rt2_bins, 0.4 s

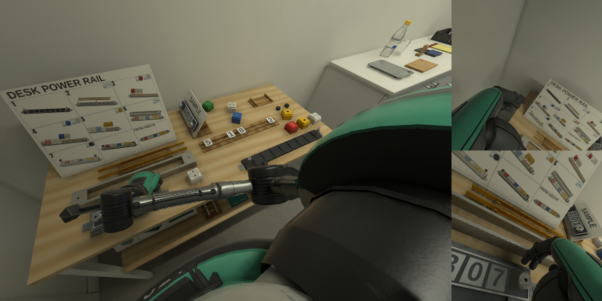R 393 24 39, 6 -2 -100, 92 -38 6, 57, tips 13 9 124, 24 80 126, 6 80 125, -10 40 66, -22 40 58. L 382 328 486, 34 -75 -57, -79 -55 25, 96, tips 15 12 123, 21 -106 124, 4 -106 125, -13 -107 122, -28 -104 102. Base. Head -34 49. Camera 82 -45 537, 51 -37 -78, -57 -82 2

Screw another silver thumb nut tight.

0 128 128 128 128 128 128 120 128 129 129 128 128 128 128 128 128 128 128 128 128 127 129 128 128 128 128 128 128 0 128 128 128 128 128 128 128 128 128 128 128 128 128 128 128 128 128 128 128 128
